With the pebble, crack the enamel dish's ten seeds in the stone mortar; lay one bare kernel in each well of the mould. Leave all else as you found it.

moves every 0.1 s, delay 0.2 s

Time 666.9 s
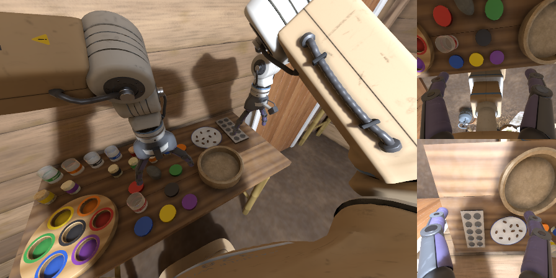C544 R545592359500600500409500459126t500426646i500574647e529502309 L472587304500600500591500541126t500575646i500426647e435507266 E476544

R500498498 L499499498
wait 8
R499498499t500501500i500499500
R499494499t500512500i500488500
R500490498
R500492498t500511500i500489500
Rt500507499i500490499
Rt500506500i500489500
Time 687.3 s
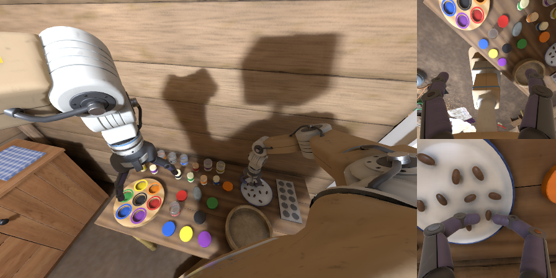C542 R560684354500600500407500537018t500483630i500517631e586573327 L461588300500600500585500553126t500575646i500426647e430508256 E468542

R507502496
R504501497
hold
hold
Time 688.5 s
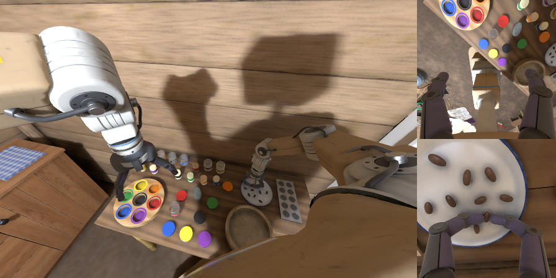C542 R564685353500600500407500537008t500488631i500512631e588573326 L461588300500600500585500553126t500575646i500426647e430508256 E468542

hold
R500494499t500505498
R500490499
R500484499i500494497
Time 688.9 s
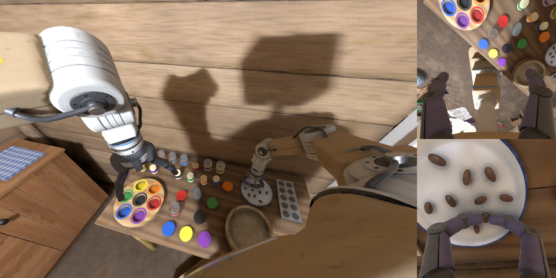C542 R564685353500600500407500537006t500488629i500510629e588573326 L461588300500600500585500553126t500575646i500426647e430508256 E468542

R500481498
R499487498t500504498
hold
hold
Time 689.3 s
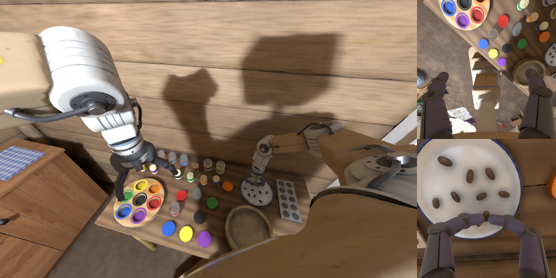C542 R564680353500600500407500537005t500489629i500510629e591570326 L461588300500600500585500553126t500575646i500426647e430508256 E468542

R496490487
R491482472500498501500
R487480457500496501500
R483481445500495500500
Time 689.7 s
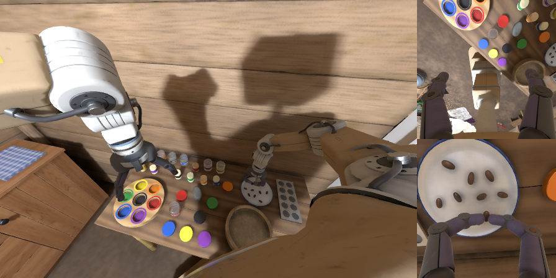C542 R563678352500600500407500537005t500489629i500510630e593568326 L461588300500600500585500553126t500575646i500426647e430508256 E468542

R480485440500494500500e503499498
R479490440500494500500e495504501
R481494446499495500500
R484496452499496500500
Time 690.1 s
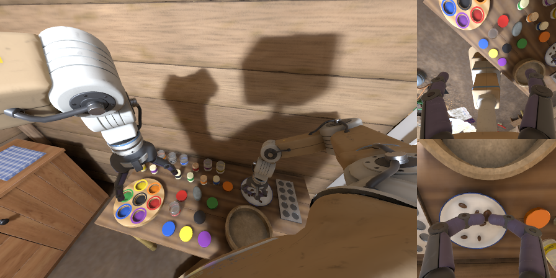C542 R557670332500600501405500531005t500489629i500510630e598566324 L461588300500600500585500553126t500575646i500426647e430508256 E468542

R488498462499497500500
R491499473500498500500
R495499485500499500500
hold
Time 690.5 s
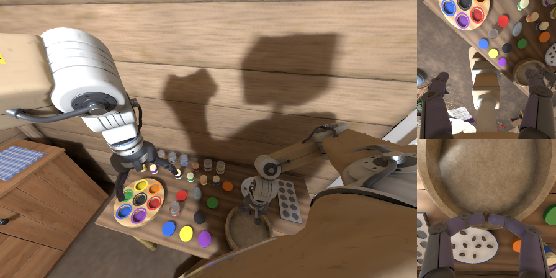C542 R550669310500600500403500524005t500489629i500510630e594571324 L461588301500600500585500553126t500575646i500426647e430508257 E468542

R500498498
hold
R499500499
R499507499
R499515498
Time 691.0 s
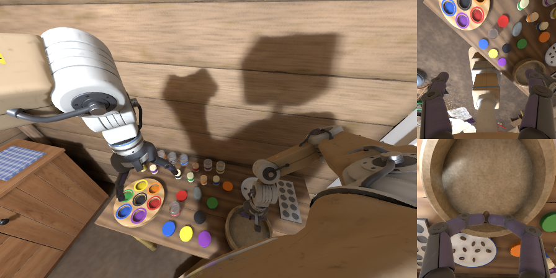C542 R548669305500600500403500523005t500489629i500510630e593573324 L461588301500600500585500553126t500575646i500426647e430508257 E468542

R500518499
R500517499
R500512498
R500508499
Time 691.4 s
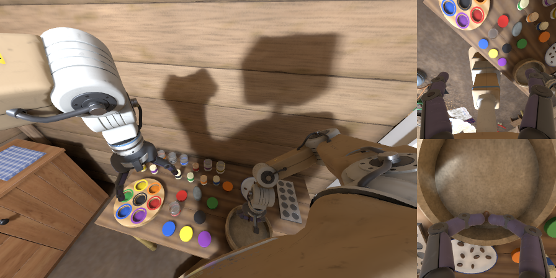C542 R548675305500600500403500523005t500489629i500510630e592576323 L461588301500600500585500553126t500575646i500426647e430508257 E468542

R500503499
hold
hold
Rt500502499i500497499
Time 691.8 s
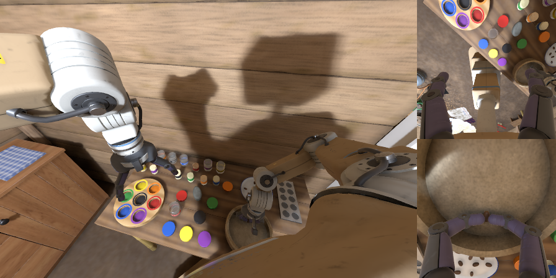C542 R548679305500600500403500523004t500489629i500510629e591578322 L461588301500600500585500553126t500575646i500426647e430508257 E468542

Rt500500499i500499500
Rt500498500i500502500
Rt500495500i500504500
Ri500505500
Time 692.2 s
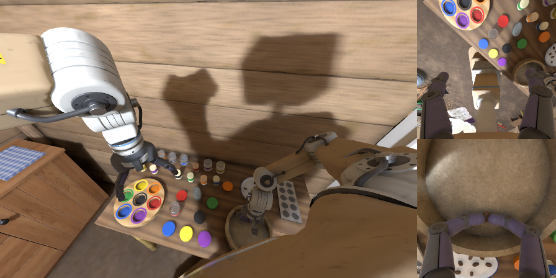C542 R548679305500600500403500523005t500489629i500510630e591578322 L461588301500600500585500553126t500575646i500426647e430508257 E468542

hold
Rt500498501i500503501
hold
Ri500502501
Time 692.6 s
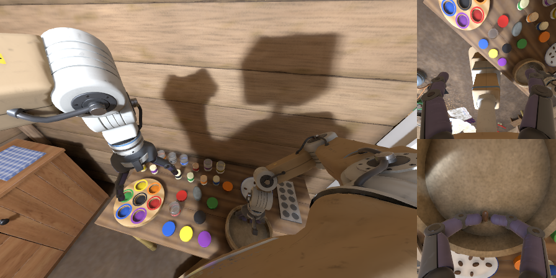C542 R548679305500600500403500523013t500484629i500515630e591578322 L461588301500600500585500553126t500575646i500426647e430508257 E468542

R500498499t500499500
R500491500500498500500t500499500
R500479503500495500500
R502472513500487500500
R504473528500475500500
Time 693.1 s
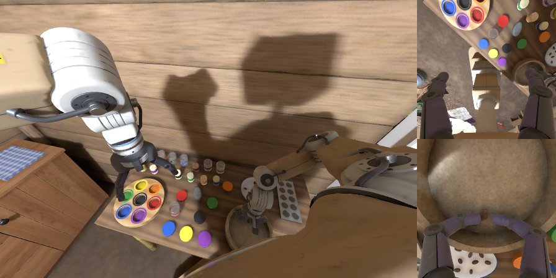C542 R548676306500600500402500521017t500483630i500517630e592577322 L461588301500600500585500553126t500575646i500426647e430508257 E468542

R506480539500467499500
R506488543500463499500
R506496544500461500500
R506502543500460500500e496490507
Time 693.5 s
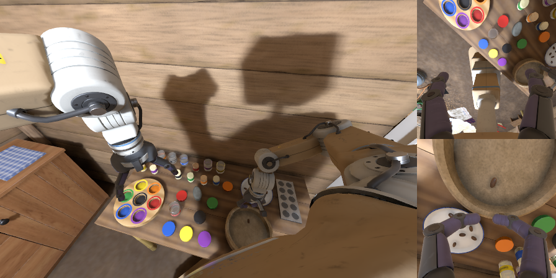C542 R550667319500600500402500481018t500482630i500517631e595568325 L461588301500600500585500553126t500575646i500426647e430508257 E468542

R506507542501462500500
R506512538501467500500
R505514531501474500500
R503514524501482500500
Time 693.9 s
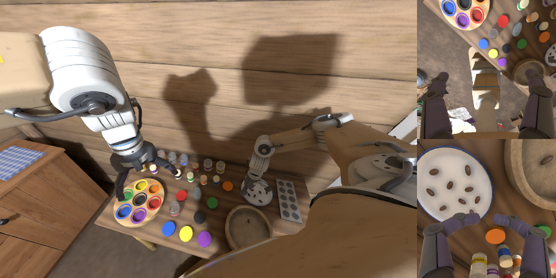C542 R553669338500600499427499431018t500482630i500517631e594564327 L461588300500600500585500553126t500575646i500426647e430508256 E468542

R502509513501490500500
R501503504
R500499499501499500500
hold
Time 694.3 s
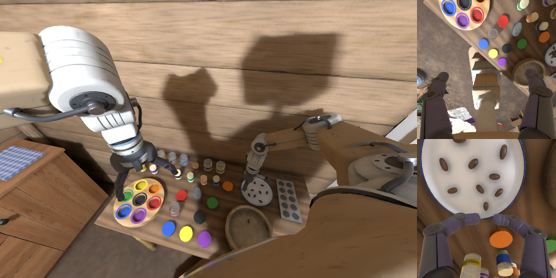C542 R554675347500600499446499416018t500482630i500517631e589566329 L461588300500600500585500553126t500575646i500426647e430508256 E468542

hold
R500511498
R501522498
R501520498
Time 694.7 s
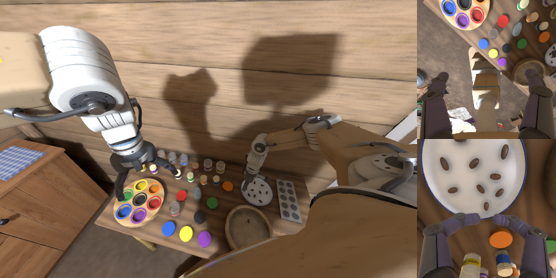C542 R554675348499600500446500416018t500482630i500517631e589566329 L461588300500600500585500553126t500575646i500426647e430508256 E468542

R501513499
R501507501
R503502503
R504501505
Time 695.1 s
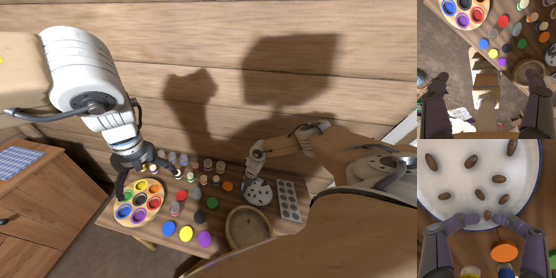C542 R555684348500600500446500416018t500482630i500517631e585571328 L461588300500600500585500553126t500575646i500426647e430508256 E468542

R504501505
R502499503
hold
hold
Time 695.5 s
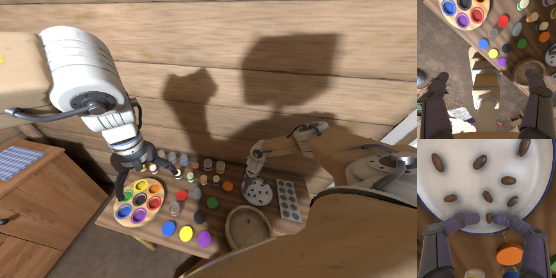C542 R556685350499600500446500416018t500482630i500517631e584572328 L461588300500600500585500553126t500575646i500426647e430508256 E468542

Rt500505500i500495500
hold
Rt500505500i500495500
Rt500503500i500495500
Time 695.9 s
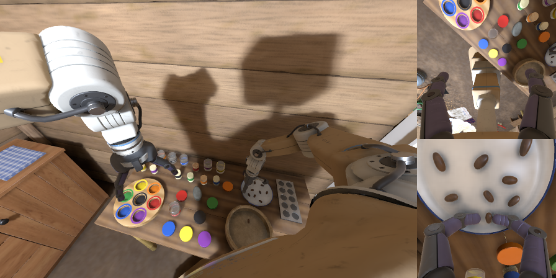C542 R556685350499600500446500416014t500484630i500516631e584572328 L461588300500600500585500553126t500575646i500426647e430508256 E468542

Rt500503500i500495500
Rt500499500i500498499
Rt500501498i500496497
Rt500503497i500493495
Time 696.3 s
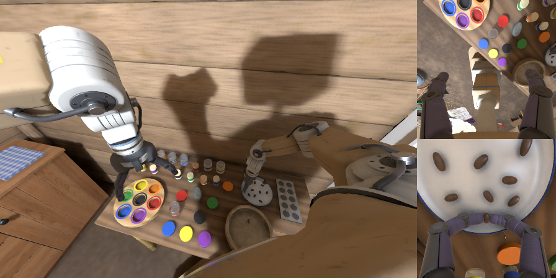C542 R556685350500600500446500416007t500488630i500511631e584572328 L461588300500600500585500553126t500575646i500426647e430508256 E468542

Rt500504497
R500495498t500505498i500494498
R500490498
R499484498
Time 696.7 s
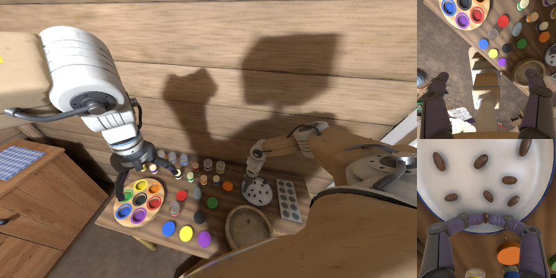C542 R556685350500600500446500416005t500488629i500509629e584572328 L461588300500600500585500553126t500575646i500426647e430508256 E468542

R499481499i500493497
R500487499t500505498
hold
R500498498
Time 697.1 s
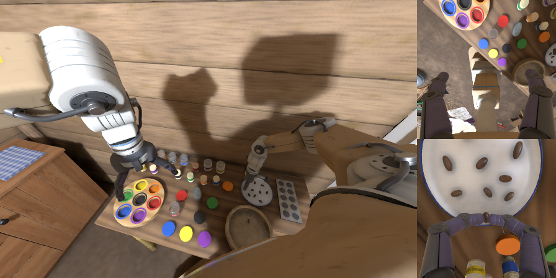C542 R556679350499600500446500416004t500489629i500509630e587569328 L461588300500600500585500553126t500575646i500426647e430508256 E468542

hold
R499497497
R496490490
R493482481
R488478468500499500500
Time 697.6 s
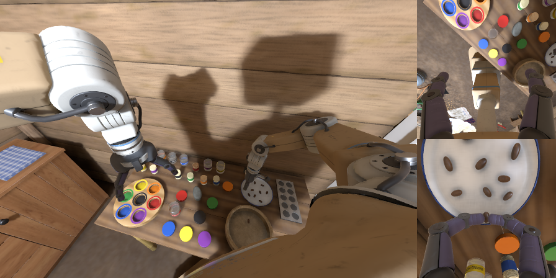C542 R556678349500600500446500416004t500489630i500510630e588568328 L461588300500600500585500553126t500575646i500426647e430508256 E468542

R484477457e505493500
R481481451e499496502
R479487448499499499500
R479494447
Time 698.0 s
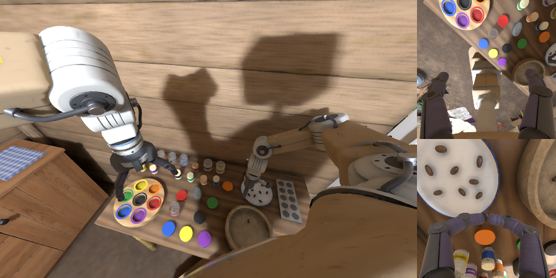C542 R550669335500600501446500416004t500489630i500510630e592564328 L461588300500600500585500553126t500575646i500426647e430508256 E468542

R480499447500499500500
R481506450
R484513458
R488518469
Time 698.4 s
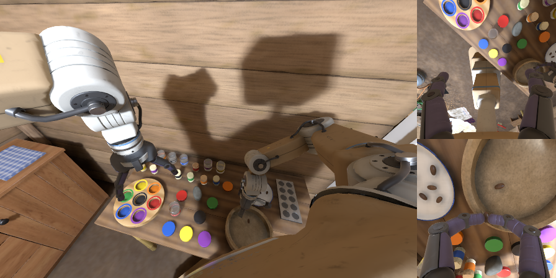C542 R542668312500600501448501415004t500489630i500510630e586569329 L461588301500600500585500553126t500575646i500426647e430508256 E468542

R493520481
R497517490500499500500
R499512497
R500506499
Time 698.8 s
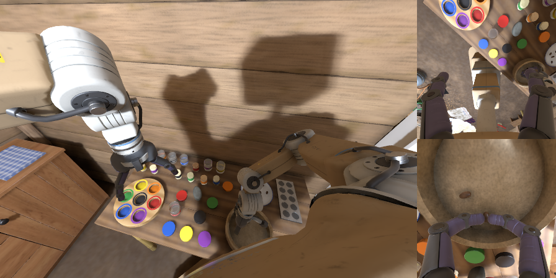C542 R537676301500600500448501415004t500489630i500510630e578579326 L461588301500600500585500553126t500575646i500426647e431508257 E468542

hold
hold
Rt500502499i500496499
Rt500501500i500499500
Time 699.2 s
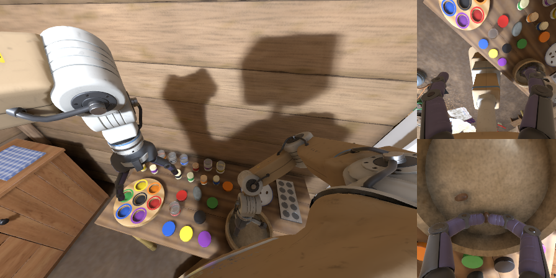C542 R537679301500600500448500414004t500489629i500510630e578581325 L461588301500600500585500553126t500575646i500426647e431508257 E468542

Rt500498500i500502500
R501496499t500496500i500504500
R502487501500502500500t500493501i500507500
R504477507500504500500t500494500
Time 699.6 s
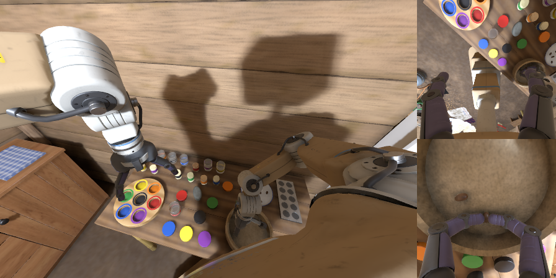C542 R537679301500600500448500414005t500489630i500510630e578581325 L461588301500600500585500553126t500575646i500426647e431508257 E468542

R512474521500510500500t500497500
R521476536500517500500
R527483545500523500500
R530489550500527500500e530471498
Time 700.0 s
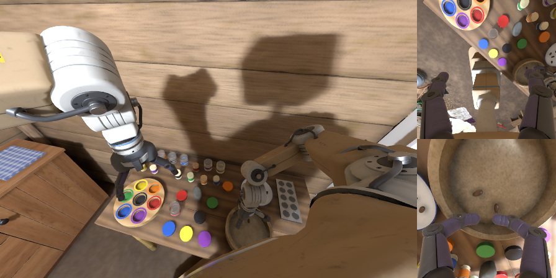C542 R541670308500600500439500421018t500482630i500517630e583575327 L461588301500600500585500553126t500575646i500426647e431508257 E468542

R530495552500529500500e524478496
R530500551500529500500e515487496
R529505548500528500500
R528508547501526500500
